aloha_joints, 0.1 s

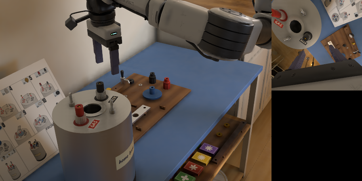R joints -82 105 79 104 73 97 99, 662 220 340, 0 1 -100, 83 -56 -1, 82. Torso joints 631. Base. Camera 215 1001 776, 36 -78 -51, -92 -39 -5
[-1.423, 1.833, 1.380, 1.814, 1.277, 1.693, 1.729, 0.74, 0.631, 0.000, 0.000, 0.000]

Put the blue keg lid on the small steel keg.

[-1.354, 1.844, 1.379, 1.884, 1.254, 1.669, 1.592, 0.74, 0.631, 0.000, 0.000, 0.000]
